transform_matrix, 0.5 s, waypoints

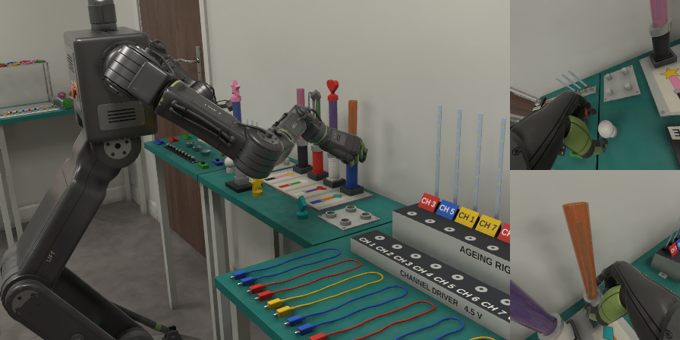R 629 -132 860, 47 47 -75, 71 -71 0, 22, tips 14 21 124, 16 72 125, 7 43 68, -10 40 61, -22 40 55. L 404 258 826, 0 0 -100, -84 -54 0, 33, tips 15 -14 124, 15 -80 125, 6 -43 74, -10 -40 66, -22 -39 59. Base. Camera -183 -1518 1352, 34 89 -31, 93 -37 -6
right matrix: 0.530 0.707 0.469 0.629 0.531 -0.707 0.467 -0.132 0.661 0.002 -0.750 0.860; gripper: 0.022; thumb: 0.014 0.021 0.124; index: 0.016 0.072 0.125; middle: 0.007 0.043 0.068; ring: -0.010 0.040 0.061; little: -0.022 0.040 0.055
left matrix: 0.540 -0.842 0.001 0.404 -0.842 -0.540 0.001 0.258 0.000 -0.001 -1.000 0.826; gripper: 0.033; thumb: 0.015 -0.014 0.124; index: 0.015 -0.080 0.125; middle: 0.006 -0.043 0.074; ring: -0.010 -0.040 0.066; little: -0.022 -0.039 0.059
base: 0.000 0.000 0.000

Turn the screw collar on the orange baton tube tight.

right matrix: 0.244 0.947 0.210 0.629 0.704 -0.322 0.633 -0.131 0.667 -0.007 -0.745 0.861; gripper: 0.013; thumb: 0.015 0.026 0.124; index: 0.015 0.068 0.125; middle: 0.007 0.043 0.073; ring: -0.010 0.040 0.065; little: -0.021 0.039 0.058
left matrix: 0.538 -0.843 0.001 0.405 -0.843 -0.538 -0.001 0.260 0.002 0.000 -1.000 0.825; gripper: 0.032; thumb: 0.015 -0.013 0.124
